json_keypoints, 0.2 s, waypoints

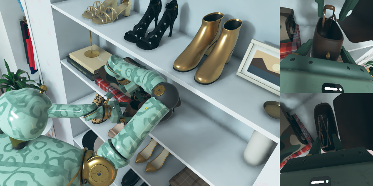R 442 -353 1343, 15 -51 -85, -92 -38 6, 40. L 428 -332 1258, 31 -93 -20, -95 -32 0, 89. Camera -452 -345 2071, 78 -1 -62, 4 -100 6
{"right": {"points": [423.9, -292.3, 1444.4, 469.9, -341.7, 1340.9, 414.9, -364.5, 1344.4]}, "left": {"points": [390.1, -220.3, 1282.0, 376.1, -349.1, 1257.8, 479.5, -314.2, 1258.0]}}

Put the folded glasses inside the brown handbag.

{"right": {"points": [426.7, -293.9, 1433.5, 468.9, -343.3, 1328.8, 416.9, -365.4, 1333.6]}, "left": {"points": [389.7, -220.2, 1282.5, 377.0, -348.6, 1258.4, 477.7, -314.6, 1258.5]}}
